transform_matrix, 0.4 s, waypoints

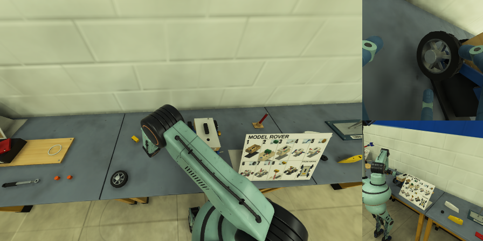R 516 169 73, 65 -70 -30, -65 -72 26, 107, tips 0 -65 147, 45 37 147, -47 39 147. Base. Camera 44 205 767, 62 -4 -78, -7 -100 0
matrix: 0.396 -0.648 0.651 0.516 -0.030 -0.717 -0.696 0.169 0.918 0.256 -0.304 0.073; gripper: 0.107; thumb: 0.000 -0.065 0.147; index: 0.045 0.037 0.147; middle: -0.047 0.039 0.147
base: 0.000 0.000 0.000

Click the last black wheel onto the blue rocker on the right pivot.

matrix: 0.345 -0.542 0.766 0.451 -0.318 -0.835 -0.448 0.254 0.883 -0.089 -0.461 0.088; gripper: 0.113; thumb: 0.000 -0.064 0.147; index: 0.055 0.032 0.147; middle: -0.056 0.033 0.147
